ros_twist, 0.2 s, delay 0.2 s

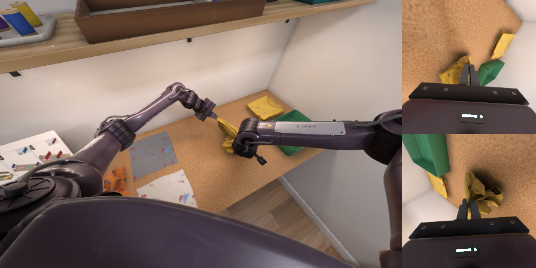R 534 -101 148, 66 -15 -74, -62 44 -65, 6. L 663 77 146, 35 -57 -74, 62 -45 64, 2. Base. Camera 128 19 711, 57 15 -81, 26 -97 0

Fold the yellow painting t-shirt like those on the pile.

right_twist: {linear: {x: -0.002, y: -0.003, z: 0.000}, angular: {x: 0.00, y: 0.00, z: 0.00}}
right_gripper: {position: 0.007}
left_twist: {linear: {x: 0.001, y: 0.000, z: 0.002}, angular: {x: 0.00, y: 0.00, z: 0.00}}
left_gripper: {position: 0.000}
cmd_vel: {linear: {x: 0.000, y: 0.000}, angular: {z: 0.00}}
